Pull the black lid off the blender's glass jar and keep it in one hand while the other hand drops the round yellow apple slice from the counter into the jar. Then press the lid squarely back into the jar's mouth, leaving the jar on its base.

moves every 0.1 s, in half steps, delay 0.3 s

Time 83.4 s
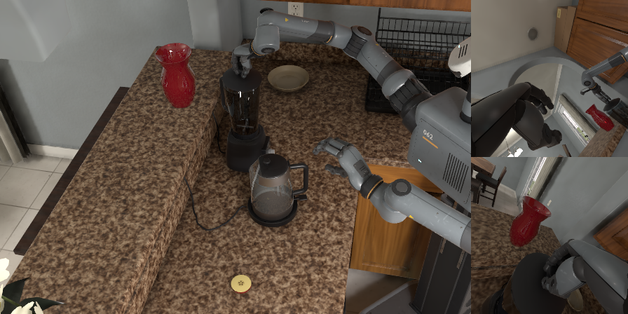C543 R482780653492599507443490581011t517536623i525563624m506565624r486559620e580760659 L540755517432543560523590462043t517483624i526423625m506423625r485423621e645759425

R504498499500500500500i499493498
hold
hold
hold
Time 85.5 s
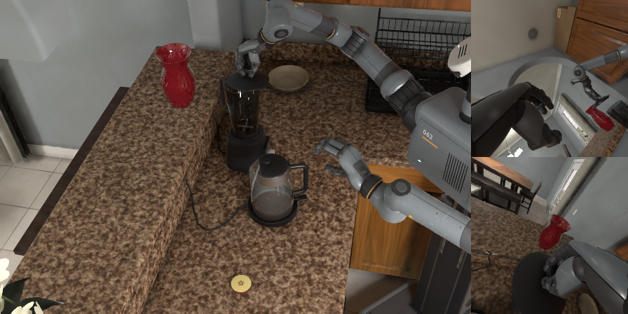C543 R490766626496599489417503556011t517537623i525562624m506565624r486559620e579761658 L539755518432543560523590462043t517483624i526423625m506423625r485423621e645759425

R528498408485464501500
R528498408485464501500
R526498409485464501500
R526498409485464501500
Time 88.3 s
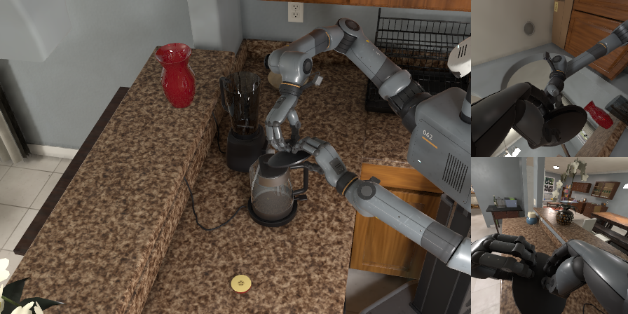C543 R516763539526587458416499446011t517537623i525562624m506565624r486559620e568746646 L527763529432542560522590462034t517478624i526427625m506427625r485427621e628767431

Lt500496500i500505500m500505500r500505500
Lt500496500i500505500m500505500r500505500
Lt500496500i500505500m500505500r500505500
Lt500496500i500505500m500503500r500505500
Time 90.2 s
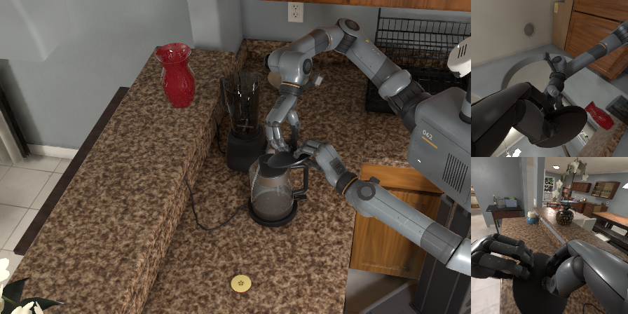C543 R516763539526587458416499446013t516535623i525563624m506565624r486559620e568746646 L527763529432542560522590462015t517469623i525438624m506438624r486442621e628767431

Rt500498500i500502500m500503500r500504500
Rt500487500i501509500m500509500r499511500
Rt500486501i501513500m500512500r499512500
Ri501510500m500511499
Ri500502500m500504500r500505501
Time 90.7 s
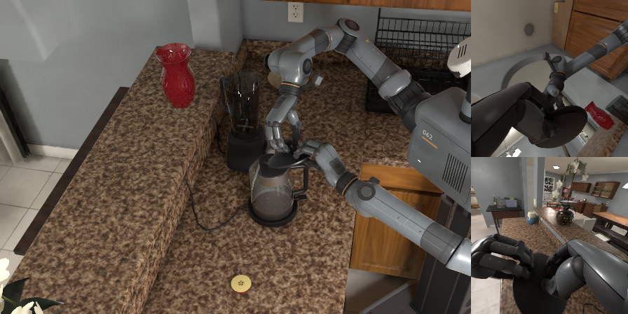C543 R516763539526587458416499446022t516531623i525568624m506571625r486565620e568746646 L527763529432542560522590462014t517469623i525438624m506438624r486442621e628767431

Rm500498500
Rm500495500
R498492505
R493478511m500497500
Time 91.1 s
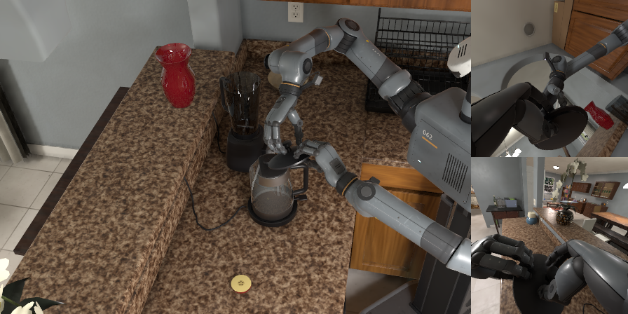C543 R516763539526587458416499446042t516520624i526576624m506579624r485575621e568746646 L527763529432542560522590462014t517469623i525438624m506438624r487443621e628767431

R491464516
R488454521
R488454521
R489462518
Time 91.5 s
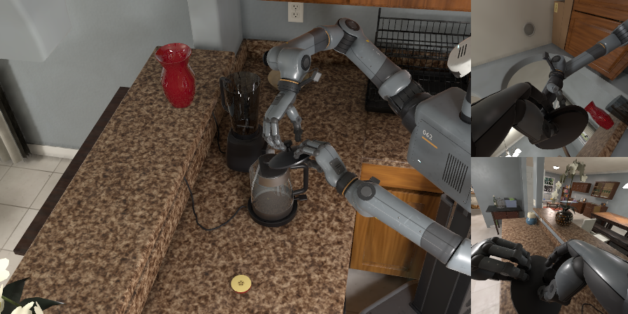C543 R514758541526587458416499446039t516519624i526575624m506575624r485575621e568745646 L527763529432542560522590462014t517469623i525438624m506438624r487443621e628767431

R493478511
R497490503
R500498500
hold
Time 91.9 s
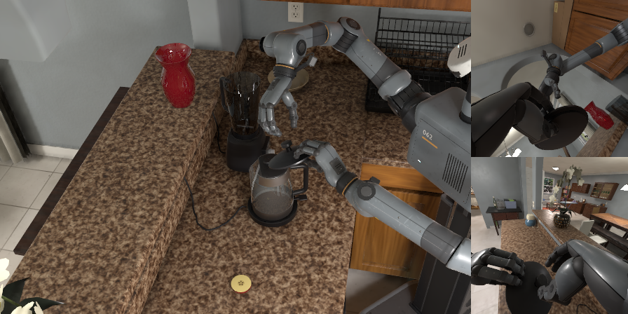C543 R512750545526587458416499446039t516519624i526575624m506575624r485575621e568744645 L527763529432542560522590462014t517469623i525438624m506438624r487443621e628767431

hold
Rt500499500i500501501
Rt501492501i501509502m500491497r500495498
Rt500481501i502520502m500478481r502480487
Rt500473499i502525499m500471462r502469468
Rt500476497i502520497m500480457r502472455
Rm500492472r501485464
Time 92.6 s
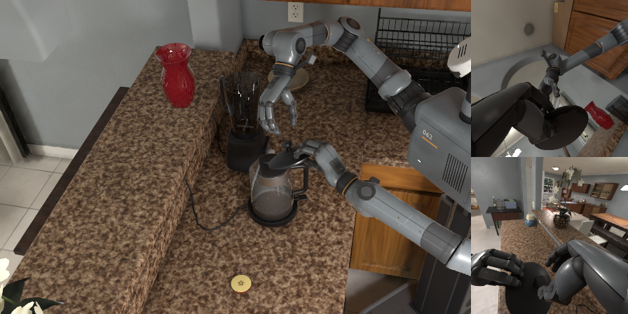C543 R512750545526587458416499446044t517515625i527581626m506569622r485572620e568744645 L527763529432542560522590462014t517469623i525438624m506438624r487443621e628767431

Rm500498490
Rm500500496r500499493
Rr500500495 Lt500484495i499509497m500504499r500503498
Rt500505501i499495501r500501496 L505498490500498500500
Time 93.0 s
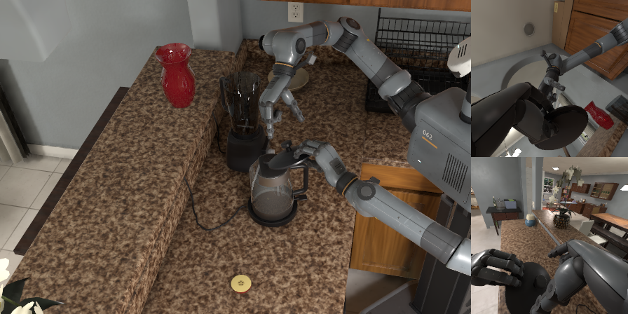C543 R512750545526587458416499446069t517489622i529604624m506544578r487540574e568744645 L527763529432542560522590462014t517469623i525438624m506438624r487443621e628767431

Rt500510501i499489501e498500501 L514496472500494500500e527494486
Rt500509501i499488500 L526494451500488500500e550494479
Rt500507501i500496500 L536494433500484500500
Ri500499500 L532494440500486500500
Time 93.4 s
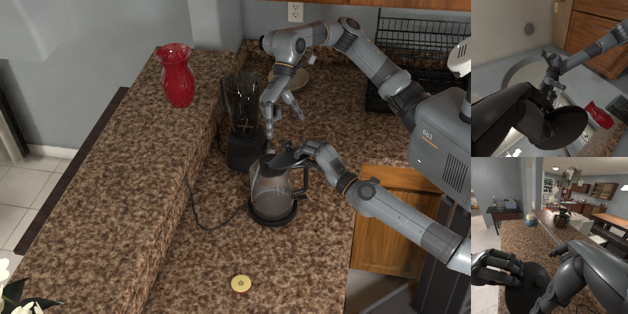C543 R512750545526587458416499446066t517490623i529601625m506544575r487540567e568744645 L527763527431542559523590462014t517469623i525438624m506438625r486443621e630767429

Rt500508501i499494501m500500499r500500499 L516496471
R499500503t500501500i500497500m500499500 L502498495
Rt500503500i500496500
Rt500509500i499491500m500500498r500500498
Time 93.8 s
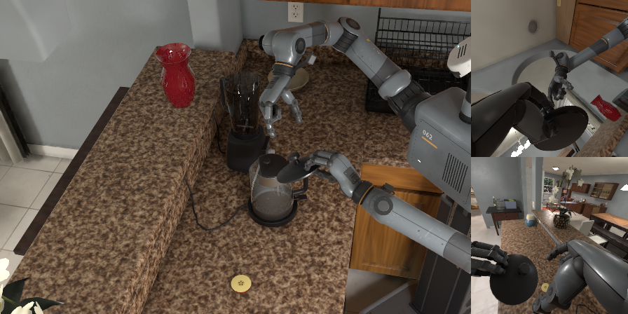C543 R512750545526587458416499446053t517499624i528594625m506544575r487540567e568744645 L534762515426543552527590465014t517469623i525438624m506438625r486443621e642767425

Rt500499500i500502500m500501500r500500501
R504498499m500500501r500500501
hold
R501498502t500498499
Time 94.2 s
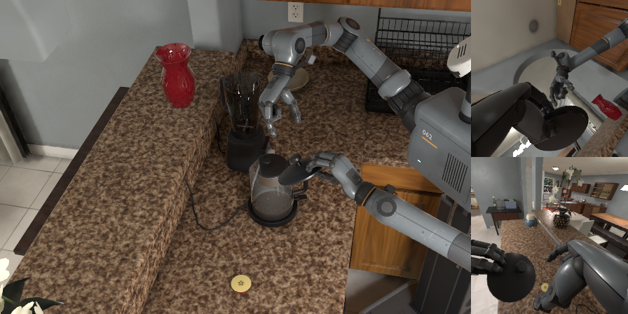C543 R511750546526587458416499446042t517506624i527585625m506544574r487540565e568744645 L533762515426543552527590464014t517469623i525438624m506438625r486443621e642766425

Re503500501 L499500503
R499500503500502500500e503500501
Re501500502
R500500500e501500502 L503498497
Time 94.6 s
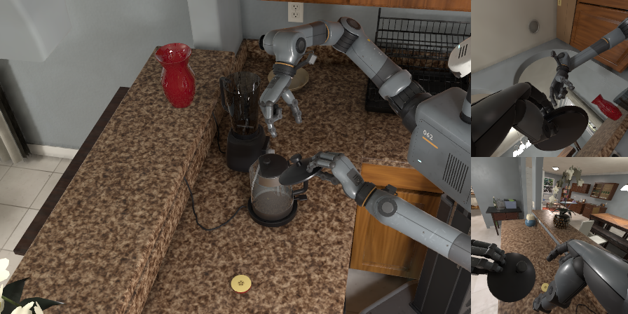C543 R512750546526587458416499446050t517501624i528591625m506543575r487540567e568744645 L533762515426543552527590465014t517469623i525438624m506438625r486443621e642767425

R496504501500502500500e501502502 L518496466503492501500
R493510504500506500500e499506503 L534492431502484499500
R483522512501512497500e501512508 L544492413500480500500
R471538520501520496500e497520510 L548490412500478500500t502484495m500505498r500502499
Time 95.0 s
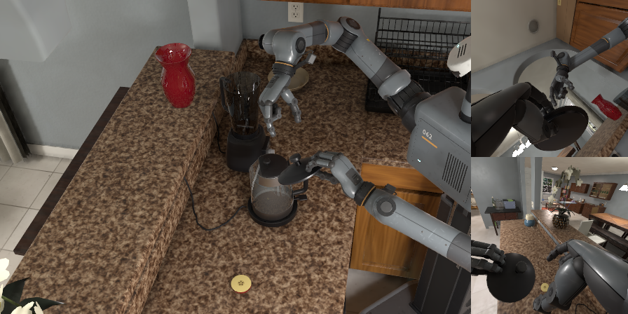C543 R511750546526587458416499446050t517501623i528591625m506543575r487540567e568744645 L534762514426542552527590465014t517469623i525438624m506438625r486443621e645768424

R458556527502528495500e470568510 L544490413500478500500
R449568530502532493500e469574508 L540490414500480500500
R437588526503536490500 L540492414500480500500
R439588521503536490500 L540492412500478500500
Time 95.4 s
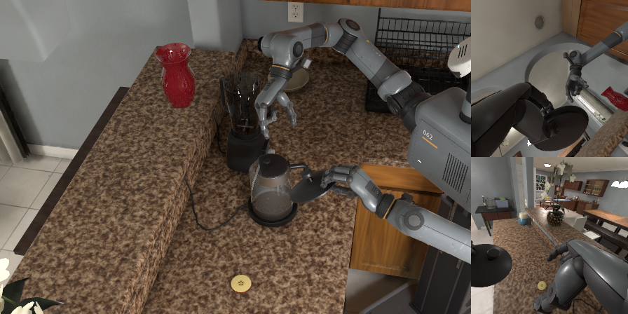C543 R507757549523586455410502456050t517501623i528591625m506543575r487540567e567750647 L543760495419542539532590470014t517469623i525438624m506438625r486442621e666766423

R449586518503534490500 L543492409500478500500
R458584508504532492500e500482494 L547490410501478502500
R464580500504528494500e486500490 L544490419501480502500
R466574495504524494500e472530486 L534492431500484500500e535364577
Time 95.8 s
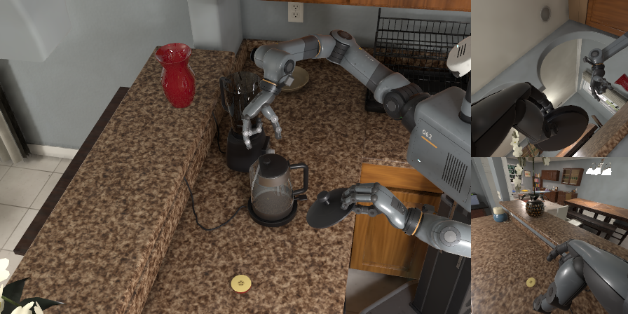C543 R494775554518586452402509480050t517501623i528591625m506543575r487540567e564757648 L551759476413543526537590476014t517469623i525438624m506438625r486443620e686759428

R466574488504522494500e464546483 L526492434498484501500e518386576
R465582478504522494500 L527492430498482501500
R470586462505522496500 L530490428500482500500
R478582448508522499500 L530492439501486502500
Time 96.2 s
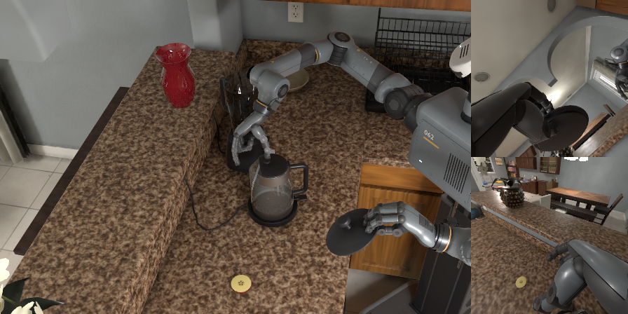C543 R487792553513586451401515500050t517501623i528591625m506543575r487540567e559762645 L561757459411543514540590481014t517469623i525438624m506438625r486443620e696734443

R484578440509520501500 L524494458501490502500
R484574436508518504500 L511498477
R485570431508516506500
R485566427510514509500
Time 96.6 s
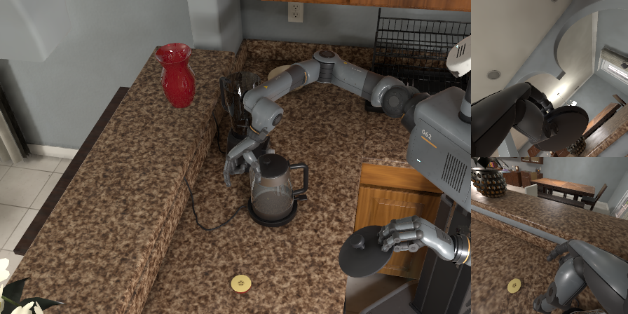C543 R480811544508588454403518517050t517501623i528591625m506543575r487540567e549775636 L566756445410543503542590485014t517469623i525438624m506438625r486443620e698726453

R489566424510512511500 L499498503
R494572432508510512500
R496582444506506511500
R496590459504504507500
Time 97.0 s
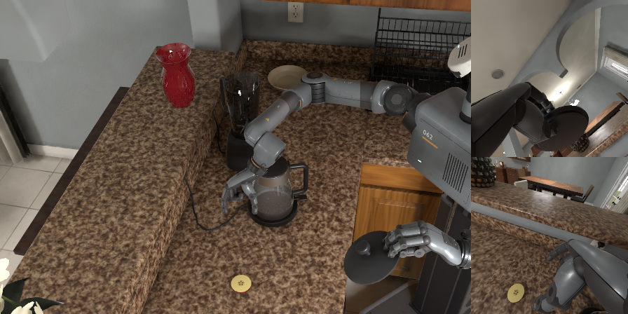C543 R477827528500592460405512528050t517501623i528591625m506543575r487540567e540785620 L567755444410543502542590486014t517469623i525438624m506438625r486443620e698726453

R495594474503504503500
R495594485
R497586491
R500564494 L500500500
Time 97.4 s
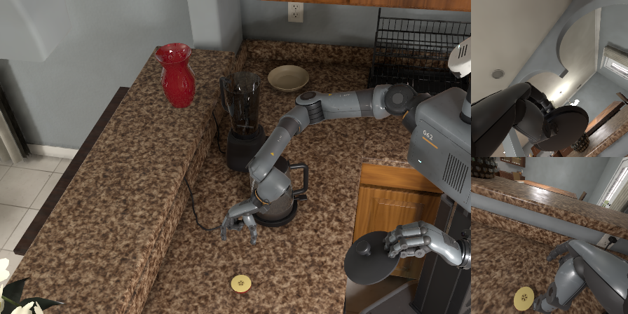C543 R476843517493593464405505532050t517501623i528591625m506543575r487540567e538791610 L567755443410542502542590486014t517469623i525438624m506438625r486443620e698726453

R501542497
R502518499
hold
hold
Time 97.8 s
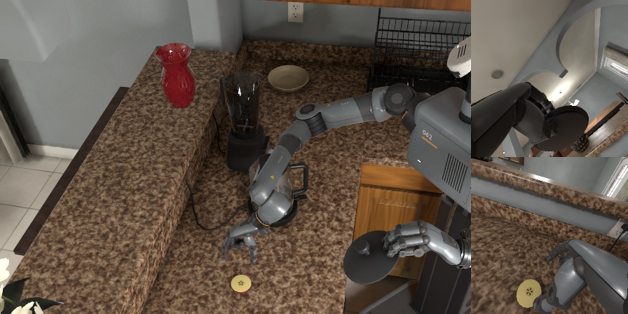C543 R475862515492593465406504533050t517501623i528591625m506543575r487540567e539799604 L567755443410543502542590486014t517469623i525438624m506438625r486443620e698726453

R499500503
R499506498
R502522487
R505540477
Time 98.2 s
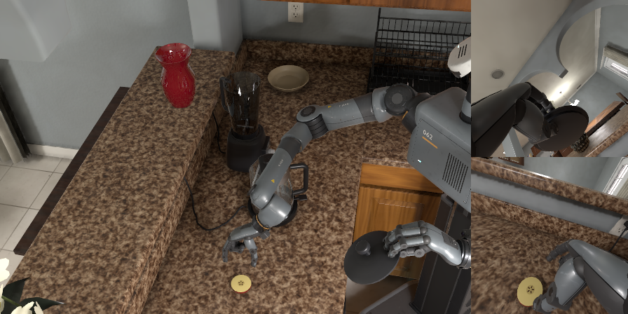C543 R475863515492593465406504533050t517501623i528591625m506543575r487540567e539800604 L567755443410543502542590486014t517469623i525438624m506438625r486443620e698726453

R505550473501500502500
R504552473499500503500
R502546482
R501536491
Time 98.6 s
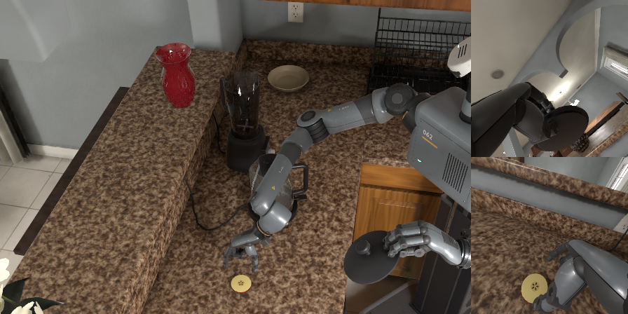C543 R476871511491593465406504533050t517501623i528591625m506543575r487540567e540803599 L567755443410543502542590486014t517469623i525438624m506438625r486443620e698726453

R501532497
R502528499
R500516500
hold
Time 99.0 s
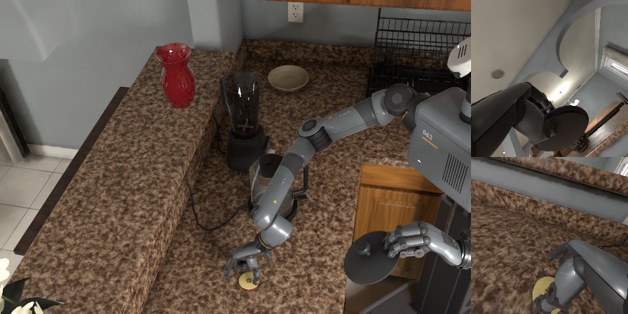C543 R476880508491593464406504533050t517501623i528591625m506543575r487540567e541806594 L567755443410543502542590486014t517469623i525438624m506438625r486443620e698726453

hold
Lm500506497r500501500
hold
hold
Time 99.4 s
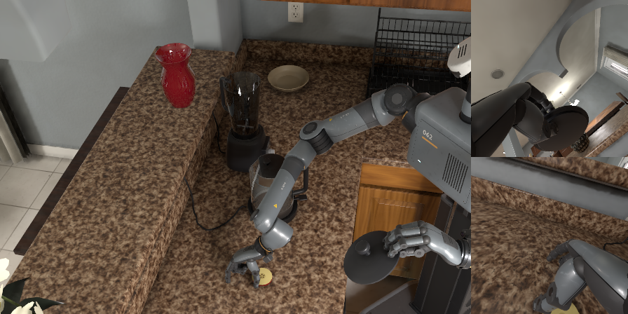C543 R476882508491593464406503533050t517501623i528591625m506543575r487540567e541807593 L567755443410543502542590486014t517469623i525438624m506438625r486443620e698726453

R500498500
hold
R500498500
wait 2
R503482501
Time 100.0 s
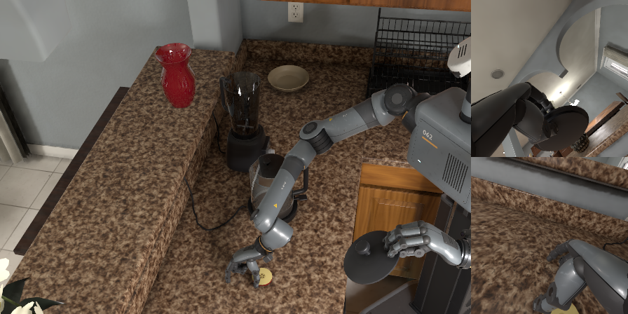C543 R476881508491593464406503533050t517501623i528591625m506543575r487540567e541807594 L567755443410543502542590486014t517469623i525438624m506438624r486442621e698726453

R506466506
R524466519
R541476533
R555484543
R558488546
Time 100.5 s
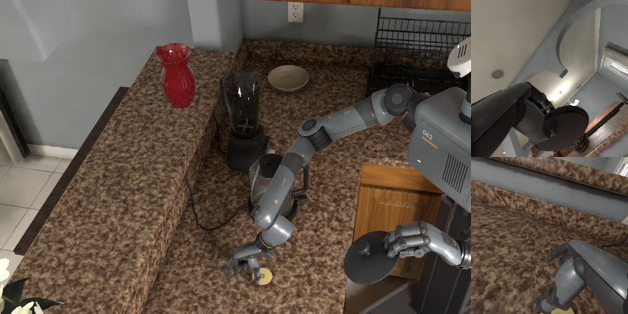C543 R479876509491593464406503533050t517501623i528591625m506543575r487540567e541805598 L567755443410543502542590486014t517469623i525438624m506438624r486442621e698726453

R548490536
R534492524
R517498513
hold
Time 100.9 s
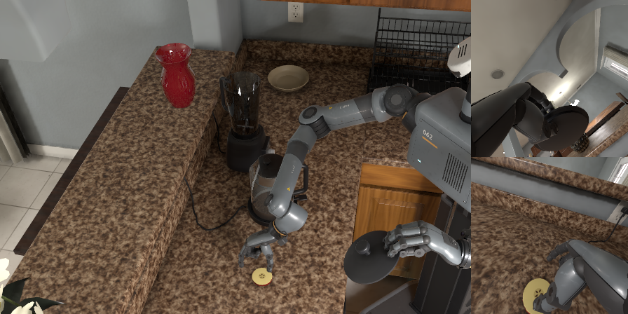C543 R490873518490593464406503533050t517501623i528591625m506543575r487540567e542803610 L567755444409542502542590486014t517469623i525438624m506438624r486442621e698726453

hold
hold
R507506483
R510516469
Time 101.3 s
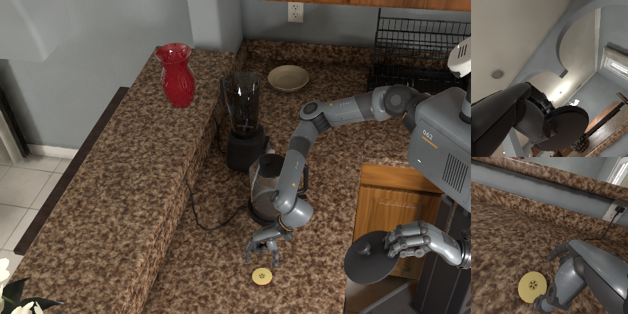C543 R492873520491593464406503533050t517501623i528591625m506543575r487540567e543802612 L567755443410543502542590486014t517469623i525438624m506438624r486442621e698726453

R507524470502500499500
R504528480
R503532490
R501530497
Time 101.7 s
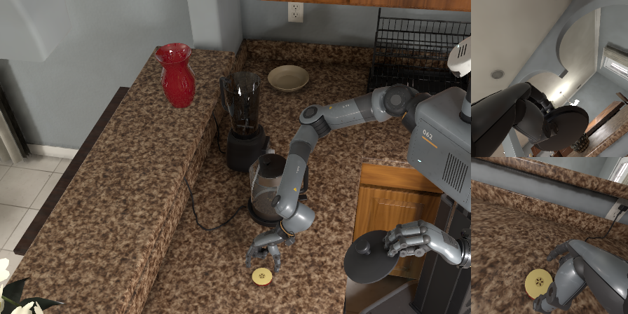C543 R494876515491593465406504533050t517501623i528591625m506543575r487540567e542805608 L567755443410543502542590486014t517469623i525438624m506438624r486442621e698726453

R500516500
hold
R500500500
hold
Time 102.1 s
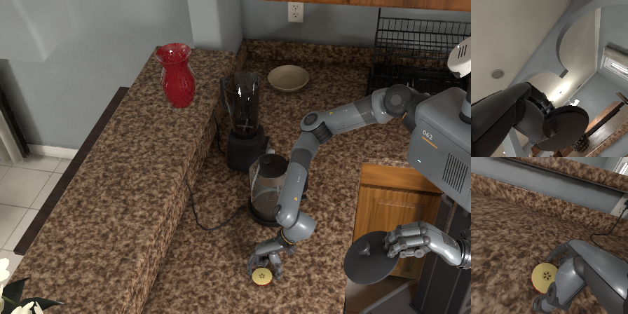C543 R494881514491593465406504533050t517501623i528591625m506543575r487540567e543807605 L567755443410543502542590486014t517469623i525438624m506438624r486442621e698726453

hold
R501504502497500499500
R499506503
R498506501
R500508500
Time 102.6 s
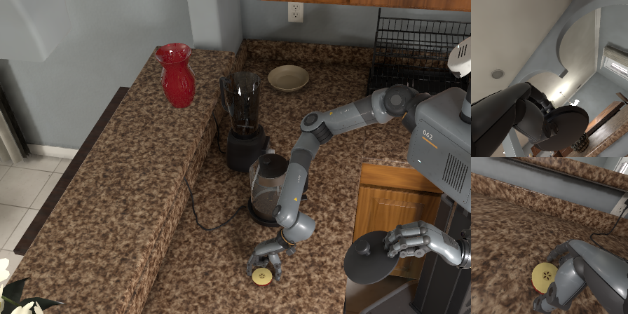C543 R494882513491593465406504533050t517501623i528591625m506543575r487540567e543807605 L567755443410543502542590486014t517469623i525438624m506438624r486442621e698726453

R500508500
R500508500
R500500500
hold
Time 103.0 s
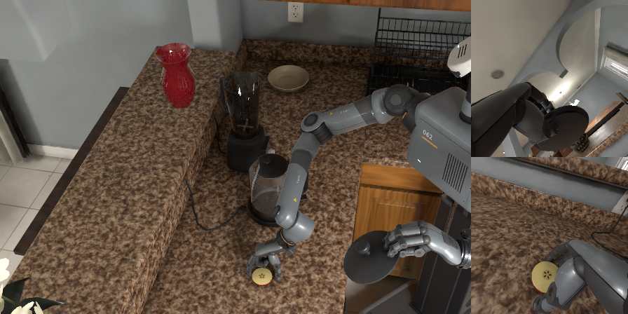C543 R494883514492593464406505533050t517501623i528591625m506543575r487540567e543808605 L567755444410543502542590486014t517469623i525438624m506438624r486442621e698726453

hold
hold
hold
hold
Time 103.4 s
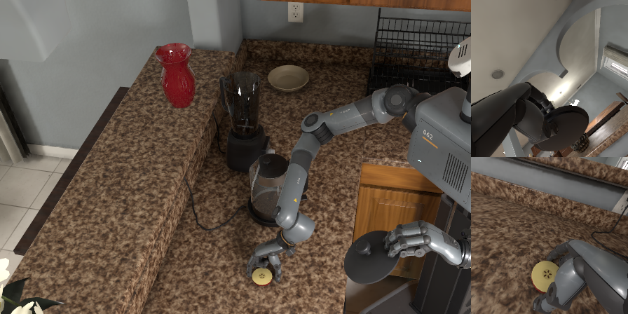C543 R494883514492593464406504533050t517501623i528592625m506543575r487540567e543808605 L567755443410543502542590486014t517469623i525438624m506438624r486442621e698726453

Rt500502500i500498499
Rt500504500i500498500m500500499
R500500500501500502500t500509501i499493501m500500497r500500497
R500502500t500510501i499493501 Lm500505498r500502499
Rt500508500m500500497r500500497
R501502502t500506500m500500497r500500497
Ri500498500m500500497r500500497
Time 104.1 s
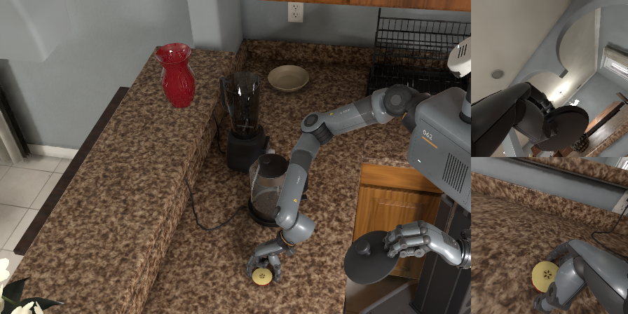C543 R494883514491593464406504533044t517505624i527587626m506544573r487540565e543808605 L567755443410543502542590486014t517469623i525438624m506438624r486442621e698726453

Rt500505500i500496500m500500497r500500497
Rm500500497r500500497
Rm500500497r500501498
Rt499505500m500500497r500501498
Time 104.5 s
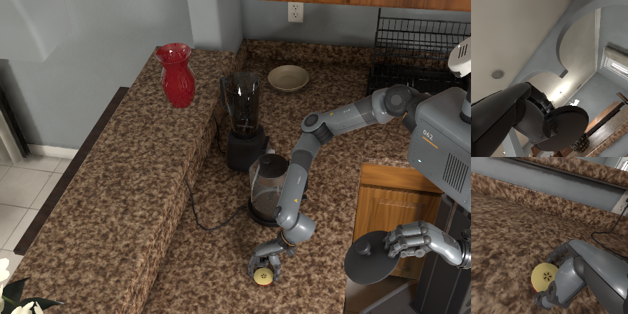C543 R494883514491593464406504533040t517508624i527585626m506544570r487540561e543808605 L567755443410543502542590486014t517469623i525438624m506438624r486442621e698726453

Rm500501498r500501499
Rr500501499
hold
Re507512502
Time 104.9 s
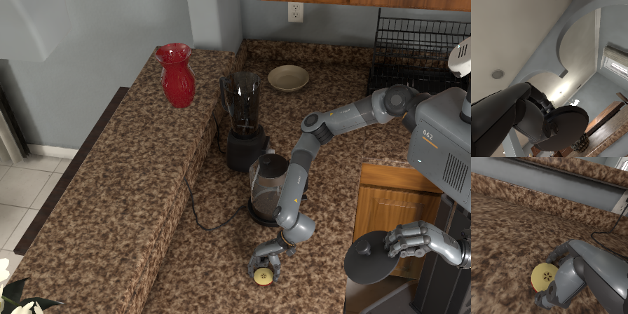C543 R494883514491593464406504533039t517509624i527584626m506544566r487541558e543808605 L567755443410542502542590486014t517469623i525438624m506438624r486442621e698726453

Re514522504
Rt500505500e518526504
R498494501i500496500
R500484500
R500466500
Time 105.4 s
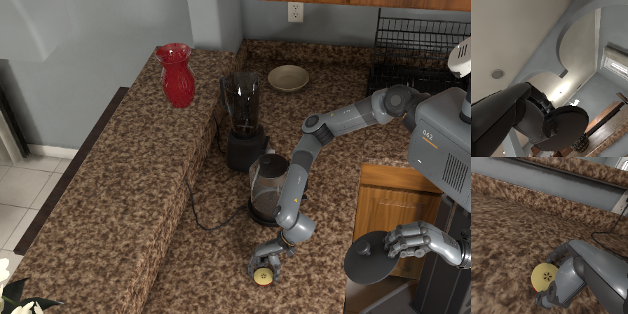C543 R494883514491593464406504533039t517509624i527584626m506545565r487542558e546811606 L567755443410543502542590486014t517469623i525438624m506438624r486442621e698726453

R500454500
R499434504498502501500
R497416516496506499500
R493406528490512497500
